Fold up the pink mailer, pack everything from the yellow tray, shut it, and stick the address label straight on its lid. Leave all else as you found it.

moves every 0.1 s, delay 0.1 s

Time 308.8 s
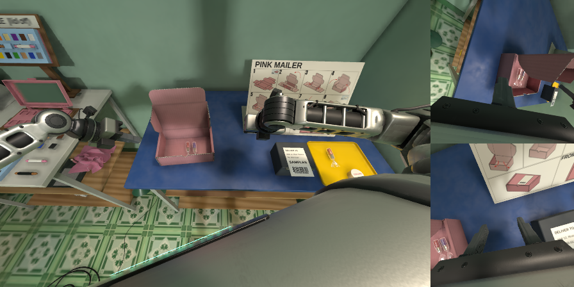C555 R538607336506587548599500487062e605557293 L426611327552578534581442507000e378554240 E481555

R570499496500513500500
R568499485500512500500
R566500476500512499500
R565500471500512499500e503433468
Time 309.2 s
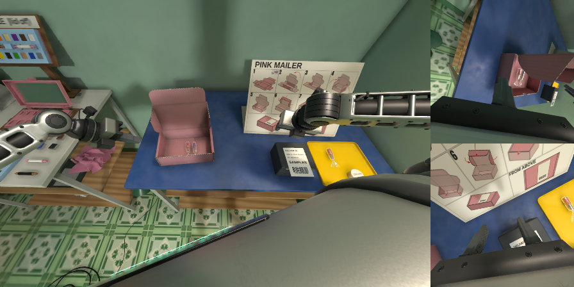C555 R571607334516587546594500467062e619522275 L426611327552578534581442507000e378554241 E481555

R564499469500512500500e496442468
R564499468500512500500e493452469
R564499467500512500500
R563500467500511500500
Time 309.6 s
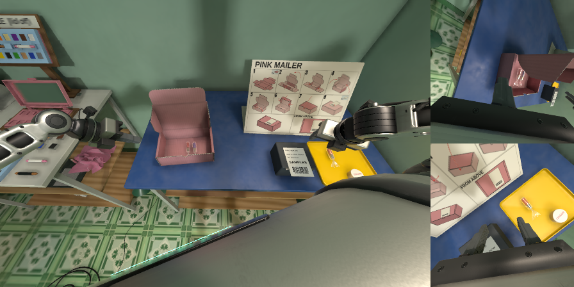C555 R595607322523587543588500453062e617505265 L426611327552578534581442507000e378554241 E481555

R562502468500511500500
R558509470499511500500
R550520474499509500500
R530536484500505499500
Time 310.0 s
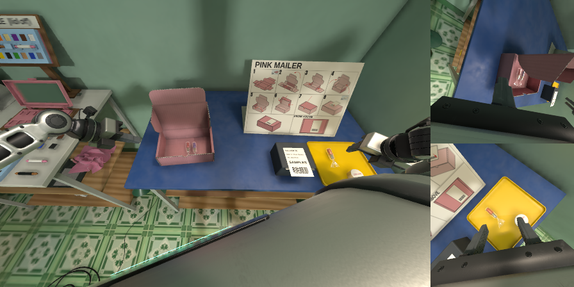C555 R621608309529588539579501439062e615496255 L426611327552578534581442507000e378555241 E481555

R511545494500502499500
R501532500
hold
hold
